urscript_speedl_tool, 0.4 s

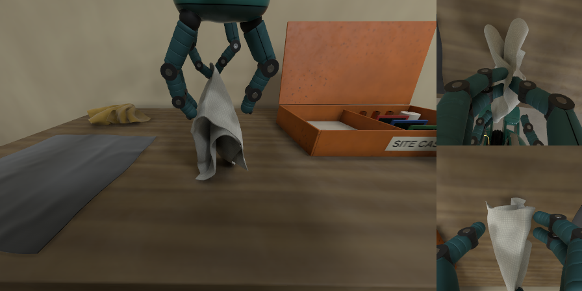R 2 44 207, -2 98 20, -100 0 -8, 61, tips 0 -40 146, 12 38 146, -12 39 146. L -11 6 328, 2 100 -6, 100 -1 9, 0, tips 0 7 142, 12 -9 145, -12 -9 145. Base. Head 0 28. Camera 215, 0 47 88, 100 0 0

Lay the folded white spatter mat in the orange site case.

speedl(in_tool([-0.010, 0.000, 0.027, 0.00, -0.23, 0.00]), a=5) # right
rq_move(79) # right
set_thumb([0.000, -0.023, 0.000]) # right
set_index([0.000, 0.023, 0.000]) # right
set_middle([0.000, 0.023, 0.000]) # right
speedl(in_tool([0.000, 0.000, 0.000, 0.00, 0.00, 0.00]), a=5) # left
rq_move(255) # left
set_thumb([0.000, 0.000, 0.000]) # left
set_index([0.000, 0.000, 0.000]) # left
set_middle([0.000, 0.000, 0.000]) # left
set_base([0.000, 0.000, 0.000])
set_head([0.00, 0.00])
